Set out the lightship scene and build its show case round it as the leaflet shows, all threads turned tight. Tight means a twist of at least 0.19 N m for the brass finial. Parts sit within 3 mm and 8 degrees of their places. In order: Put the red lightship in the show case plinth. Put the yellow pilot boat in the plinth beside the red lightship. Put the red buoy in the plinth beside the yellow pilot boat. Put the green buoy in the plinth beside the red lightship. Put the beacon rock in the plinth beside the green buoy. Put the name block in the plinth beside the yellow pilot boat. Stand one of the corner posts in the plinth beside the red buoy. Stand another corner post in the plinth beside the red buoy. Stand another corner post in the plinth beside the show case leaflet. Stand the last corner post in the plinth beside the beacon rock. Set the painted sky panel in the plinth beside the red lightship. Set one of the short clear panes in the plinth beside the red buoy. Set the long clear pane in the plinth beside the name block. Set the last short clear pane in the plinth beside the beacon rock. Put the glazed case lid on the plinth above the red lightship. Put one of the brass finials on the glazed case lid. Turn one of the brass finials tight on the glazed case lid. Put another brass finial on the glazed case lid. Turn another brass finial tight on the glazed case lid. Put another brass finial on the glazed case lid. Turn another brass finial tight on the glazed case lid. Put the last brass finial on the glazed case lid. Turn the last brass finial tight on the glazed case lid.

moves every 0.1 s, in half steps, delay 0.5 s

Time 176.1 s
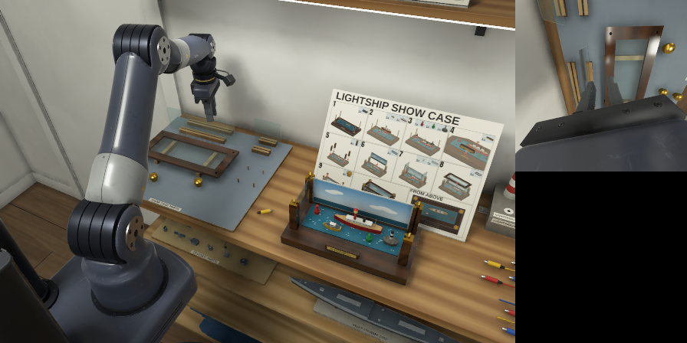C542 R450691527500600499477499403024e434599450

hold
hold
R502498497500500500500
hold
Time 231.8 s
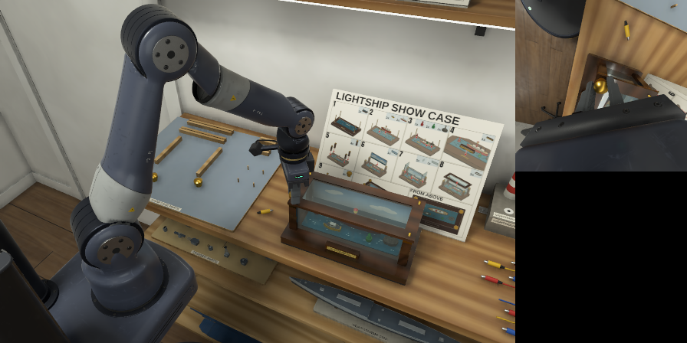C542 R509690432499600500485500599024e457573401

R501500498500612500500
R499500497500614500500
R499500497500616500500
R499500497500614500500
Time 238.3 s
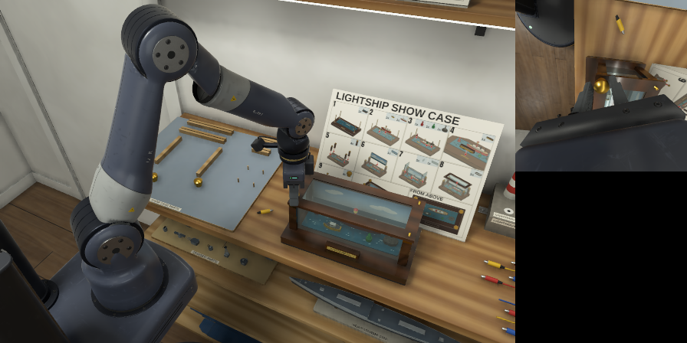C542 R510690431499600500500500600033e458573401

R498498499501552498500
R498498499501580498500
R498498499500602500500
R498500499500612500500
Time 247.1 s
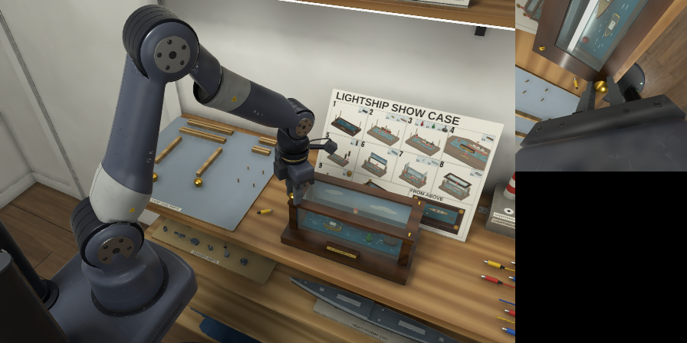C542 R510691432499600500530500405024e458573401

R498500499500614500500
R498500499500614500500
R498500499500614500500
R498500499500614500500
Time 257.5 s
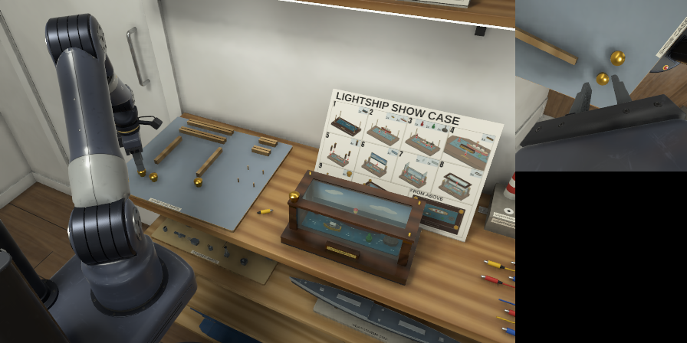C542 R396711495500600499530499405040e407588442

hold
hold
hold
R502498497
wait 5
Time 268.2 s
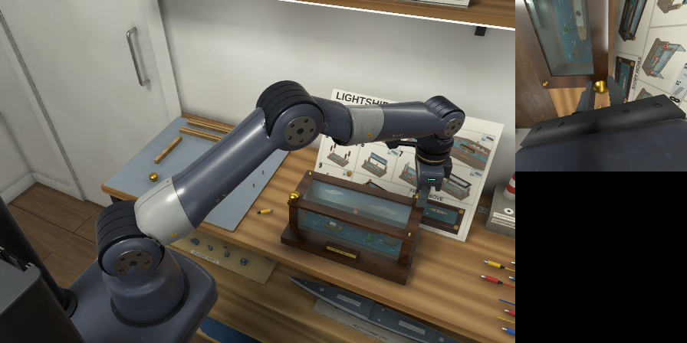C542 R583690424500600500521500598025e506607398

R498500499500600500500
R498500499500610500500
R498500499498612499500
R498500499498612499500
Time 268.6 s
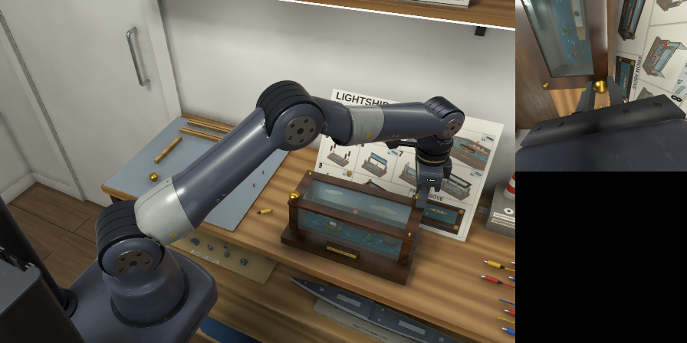C542 R583690424500600500528500596025e506607398

R498500499500612500500
R498500499501612498500
R498500499501610498500
R498500499500612500500
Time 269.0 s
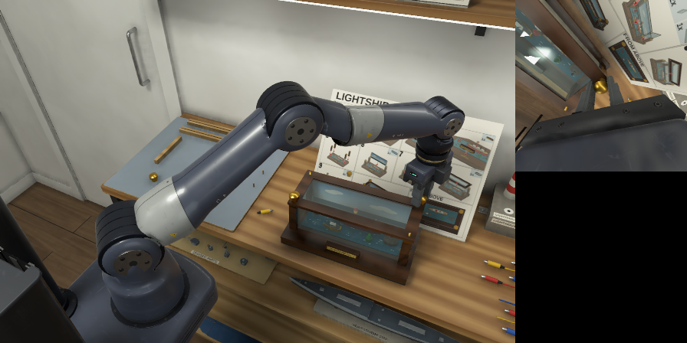C542 R583690424500600500583500555025e506608398

R498500499498612499500
R498500499498612499500
R498500499500612500500
R498500499498612499500
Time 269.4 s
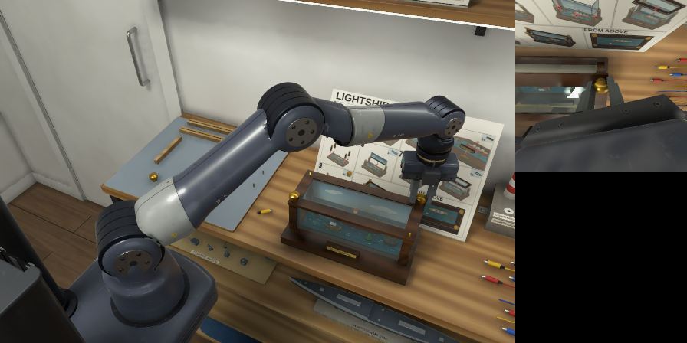C542 R583690424499600499597500474025e507608398

R498498499498612499500
R498498499501612498500
R498498499499612497500
R497498498498612499500
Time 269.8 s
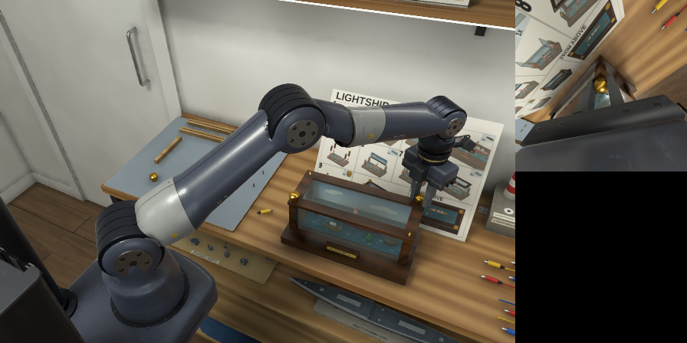C542 R583690424498600499544500410025e507609398

R497498498500612500500
R497498498500612500500
R498498499500612500500
R498498499500612500500
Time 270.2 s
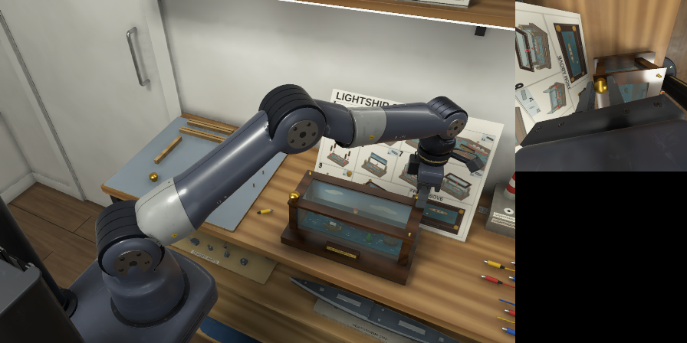C542 R583690424498600500462500408025e507609398

R498498499499612497500
R498498499498612499500
R498498499500608500500
R498498499499586497500
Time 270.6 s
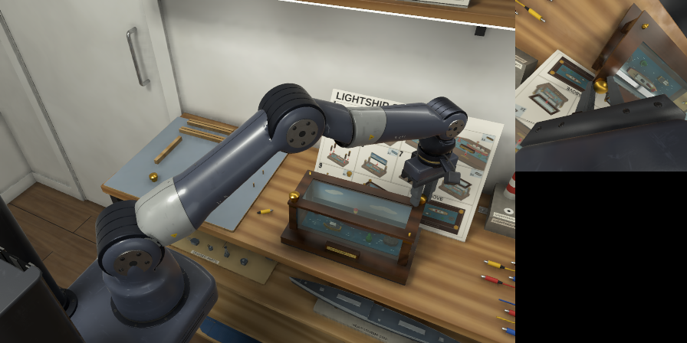C542 R583690424498600501405499468025e507608397

R498498499498558499500
R498498499500530500500
hold
hold
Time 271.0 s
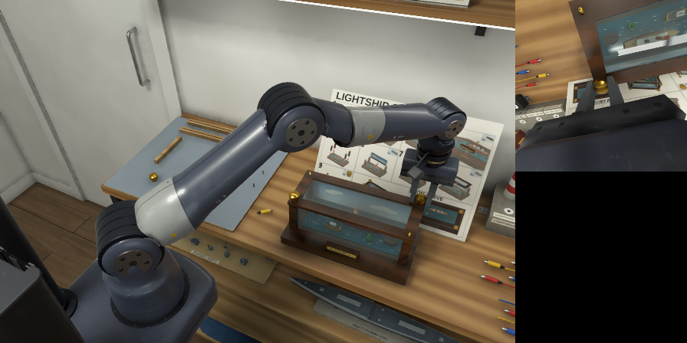C542 R583690424499600501413499550025e507608397

R498498499500500500510
R498498499500500500508
hold
hold
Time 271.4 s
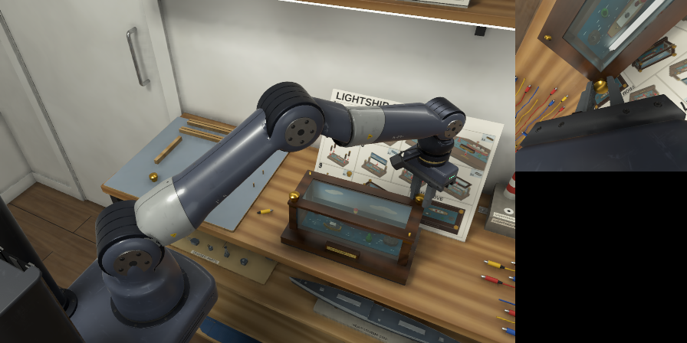C542 R583690424500600501445499584025e506608397

R498498499500496500500
R498498499500476500500
R498498499498450499500
R498498499498420499500
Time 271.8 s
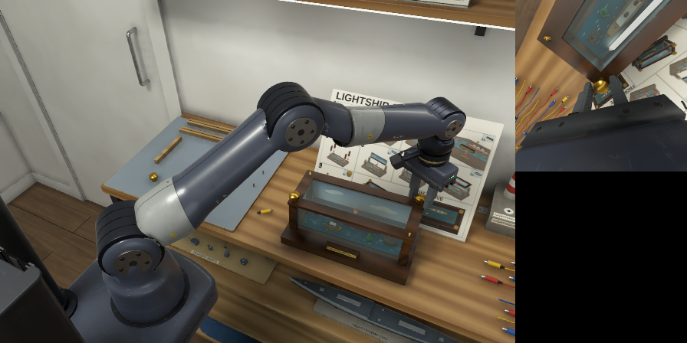C542 R583690424500600501446499584034e506608397

R498498499499396502500
R498498499499388502500
R498498499500384500500
R498498499500386500500
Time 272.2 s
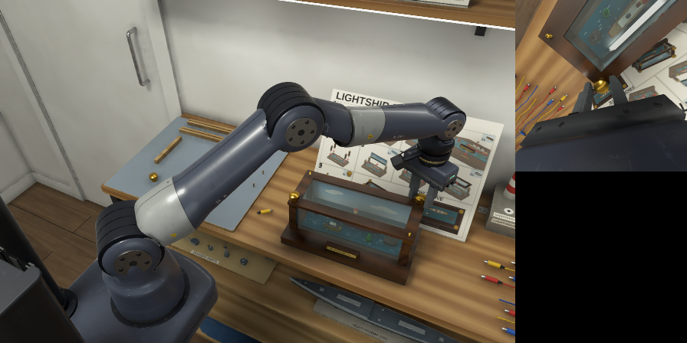C542 R583690424499600501443499582033e507608397

R498498499502386501500
R498498499502386501500
R498498499500386500500
R498498499500384500500
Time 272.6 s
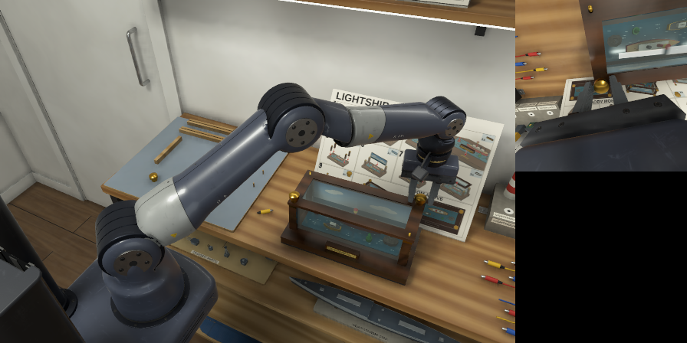C542 R583690424499600500402499520033e507608398

R498498499500384500500
R497498498500386500500
R497498498500386500500
R498498499500386500500
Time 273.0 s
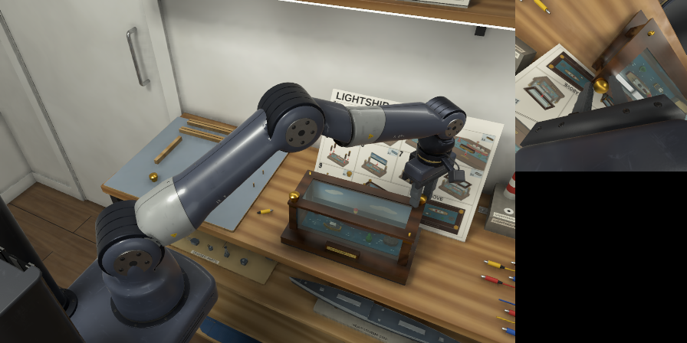C542 R583690424499600500422500438033e507608398

R498498499499386502500
R497498501499384502500
R497500501500384500500
R498500499500388500500
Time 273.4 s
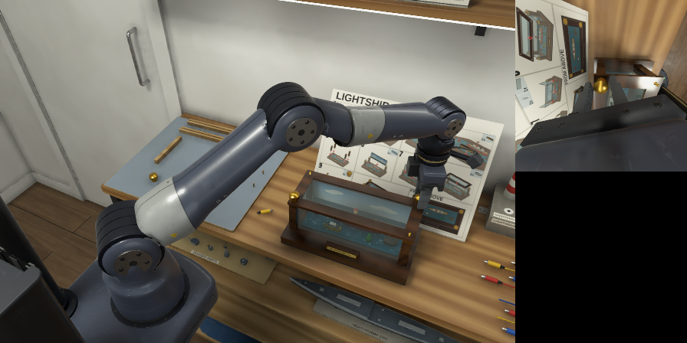C542 R583690424500600500498500400033e506608398

R498498499500384500500
R498498499500386500500
R498498499500386500500
R498498499500386500500
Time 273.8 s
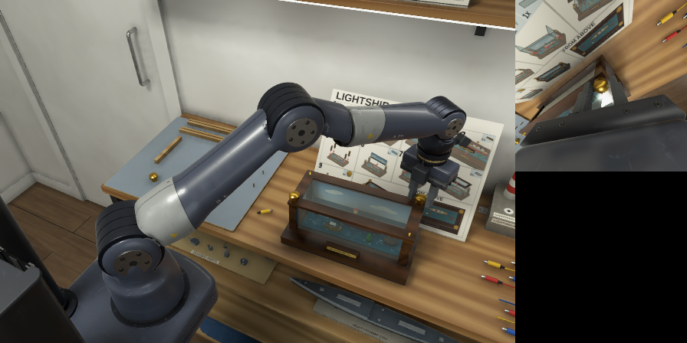C542 R583690424499600500576501435033e507608398

R498498499500386500500
R498498499500384500500
R498498499500390500500
R498498499500414500500
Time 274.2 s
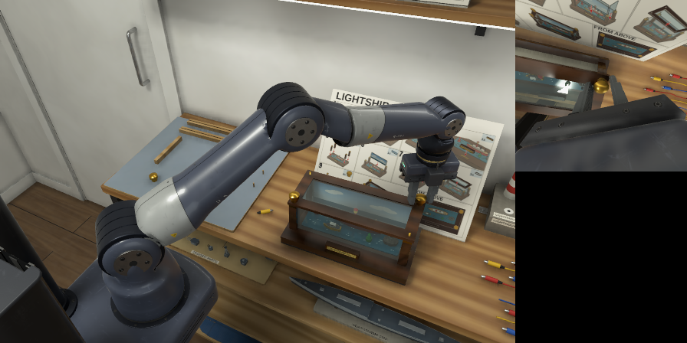C542 R583690424499600500599501515033e507608398

R498498499500438500467
R498498499500468500500
hold
hold
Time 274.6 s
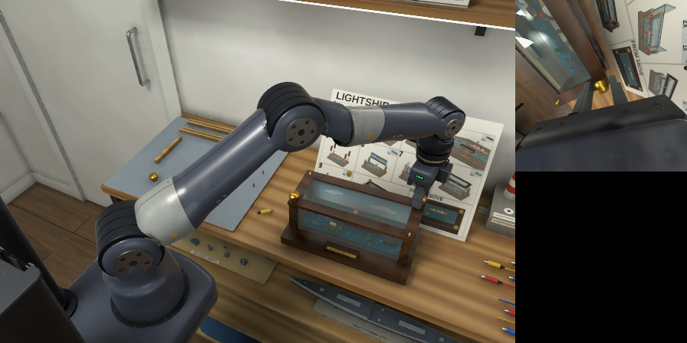C542 R583690424500600500552500586033e507608398

R497498498500500500500
hold
hold
hold
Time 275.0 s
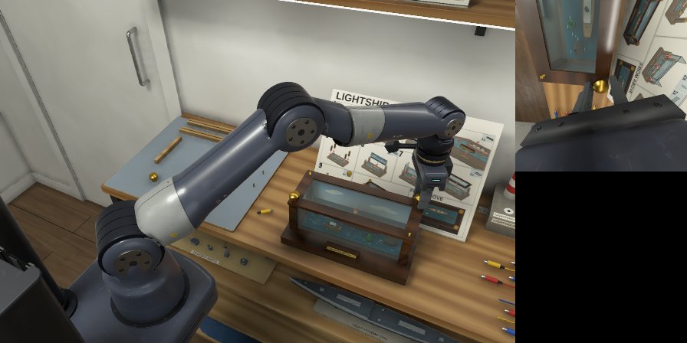C542 R583690424500600500506500600033e507608398

R498498499500504500500
R498498499500524500500
R498498499500552500500
R498498499500582500500
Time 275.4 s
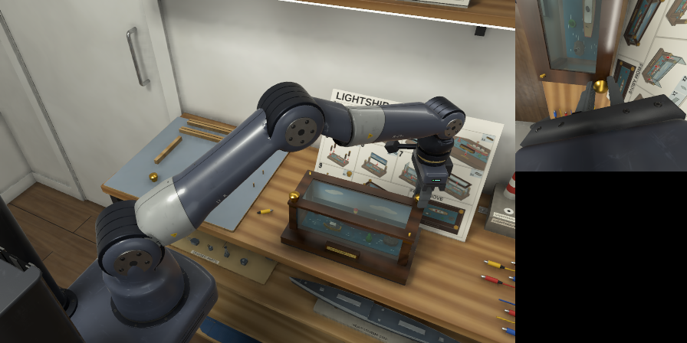C542 R583690424500600500506500600025e506608398

R498498499500602500500
R498498499500612500500
R498498499500616500500
R498498499501616498500
R498498499499616497500
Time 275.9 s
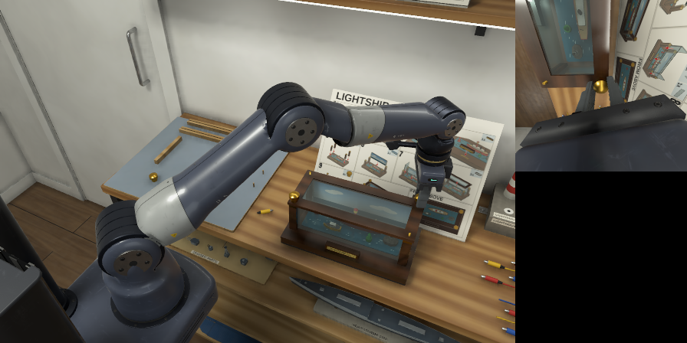C542 R583690424500600500519500598025e507608398

R498498499500614500500
R498498499500616500500
R498498499498614499500
R498498499499614497500
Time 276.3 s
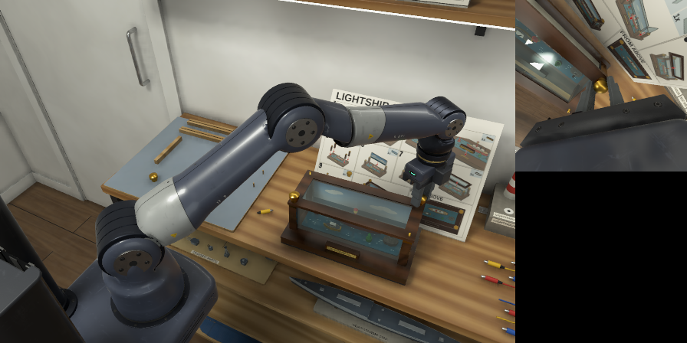C542 R583690424499600500588501548025e507608398

R498498499499616497500
R498498499500616500500
R498498499500616500500
R498498499498616499500
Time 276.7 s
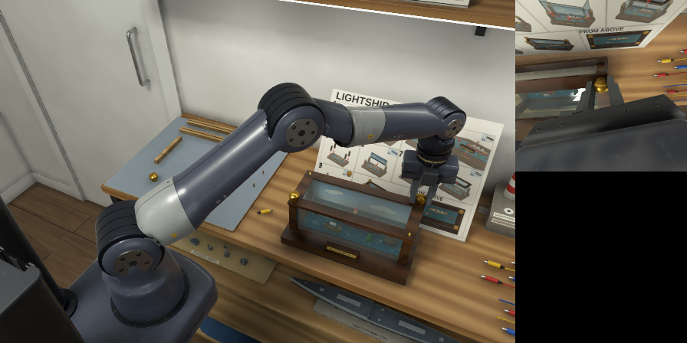C542 R583690424499600500593501463025e507608398

R498498499498614499500
R498498499498616499500
R498498499498614499500
R498498499498614499500
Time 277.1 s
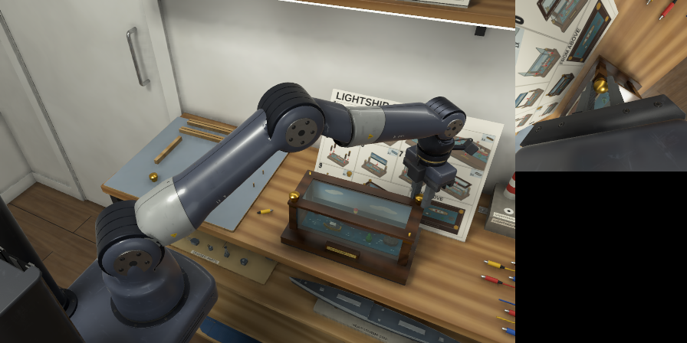C542 R583690424499600500532501405025e507608398

R498498499500614500500
R498498499500616500500
R498498499498614499500
R498498499498614499500
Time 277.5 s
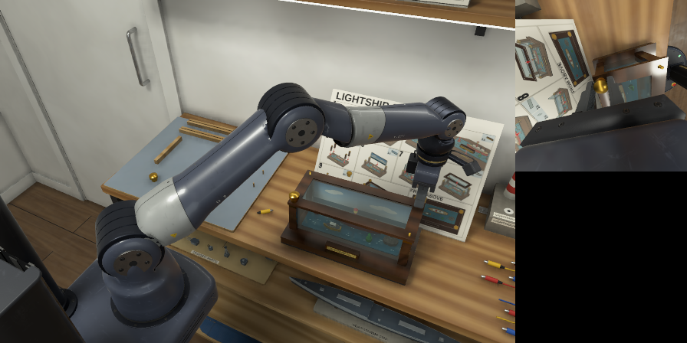C542 R583690424499600500447500415025e507608398

R498498499501614498500
R498498499501612498500
R498498499498588499500
R498498499498560499500
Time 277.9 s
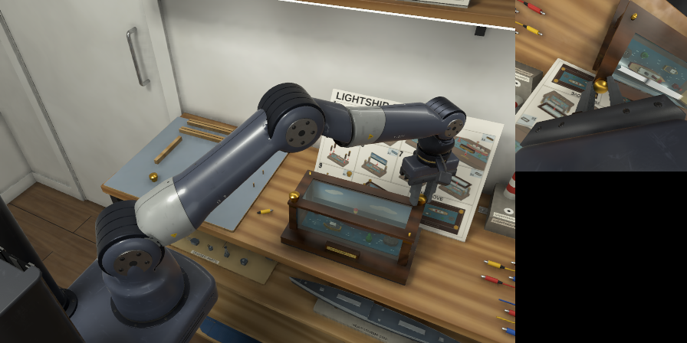C542 R583690424499600500401499486025e507608398

R498498499498532499500
hold
hold
R498498499498500499510
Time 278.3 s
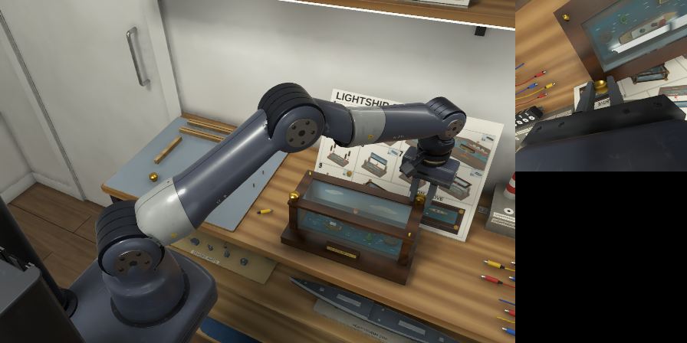C542 R583690424499600500418499558025e507608398

R498498499498500499508
hold
hold
R497498498501496498500
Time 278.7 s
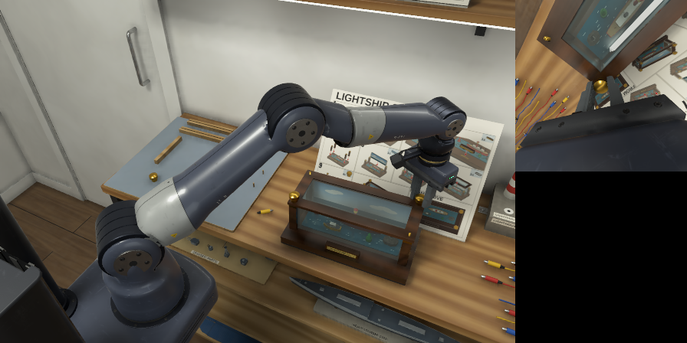C542 R583690424499600500446499584025e507608398

R497498498500476500500
R498498499500450500500
R498500499500420500500
R498498499500396500500
